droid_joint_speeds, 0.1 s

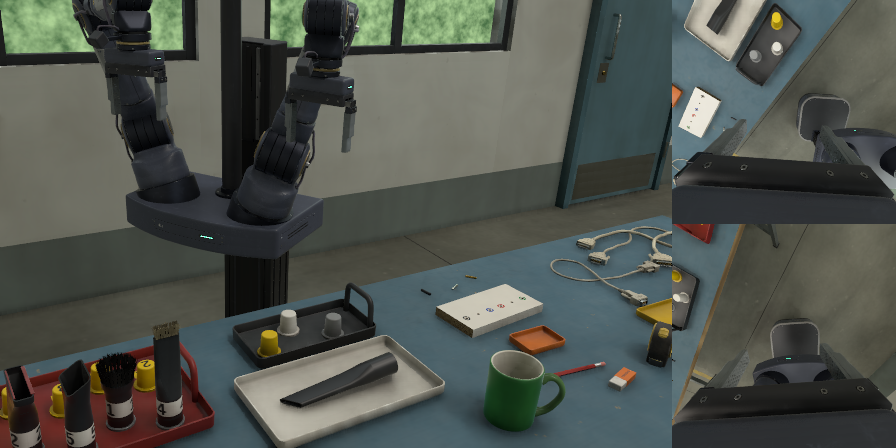R joints -35 30 21 68 -21 98 53, 383 49 336, 2 4 -100, 2 -100 -4, 102. L joints 18 -5 -1 82 -18 95 -23, 328 423 323, 2 -1 -100, -2 -100 1, 105. Torso joints 445. Camera 1431 948 647, -85 -37 -37, -42 91 5

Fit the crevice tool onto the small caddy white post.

[0.05, 0.14, 0.06, 0.03, -0.01, -0.68, -0.13, 0.15, 0.17, 0.32, -0.26, -0.04, 0.29, -0.62, -0.52, 0.10, 0.000]
